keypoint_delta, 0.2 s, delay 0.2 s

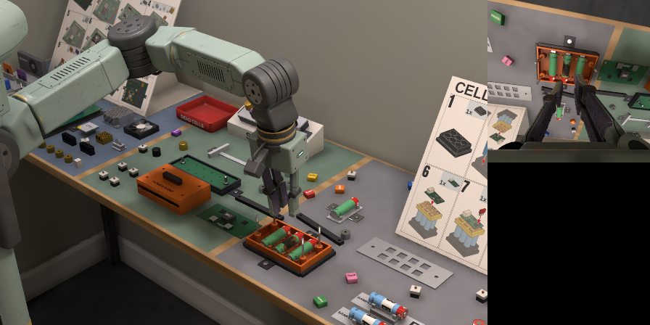R 38 762 1203, 8 99 11, -81 0 59, 19. Base. Camera 856, -2 49 87, 100 5 0

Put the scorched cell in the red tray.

R501500494500500493508500502 B500500500
